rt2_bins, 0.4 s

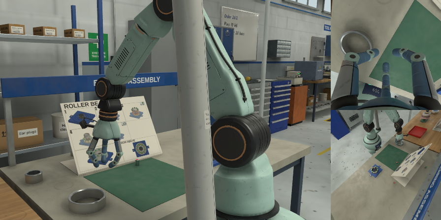R 439 90 984, 10 7 -99, -2 -100 -7, 36, tips 0 -26 146, 23 13 146, -22 13 146. Base. Camera -396 603 1327, 71 -68 -17, -69 -72 1

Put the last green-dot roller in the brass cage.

0 165 142 133 145 77 130 187 128 125 129 131 130 129 125 130 129 128 128 128
